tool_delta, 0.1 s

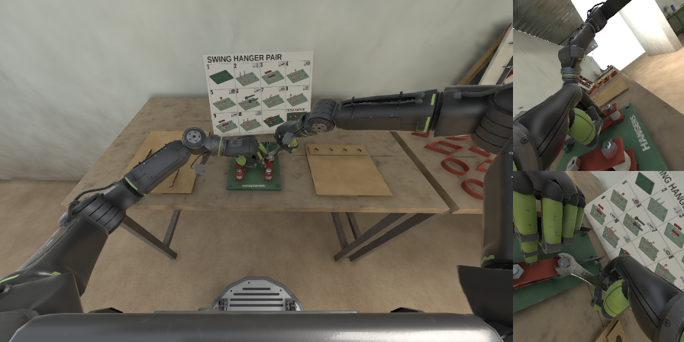R 104 434 472, 6 99 8, -61 -3 79, 3, tips 17 35 106, 18 61 107, 6 45 63, -10 43 56, -22 42 51. L 22 419 376, 62 78 0, -78 62 1, 0, tips 22 -44 80, 17 -48 125, 6 -44 74, -10 -40 66, -23 -39 60. Base. Head 0 50. Camera 463, 0 77 64, 100 0 0

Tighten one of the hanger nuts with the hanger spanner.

R499498501500500500497t504520487i505478486m500499500r500500500l500500501 L501509510498500500500t500500500i502512495m500501500r500500500l500500500 B500500500
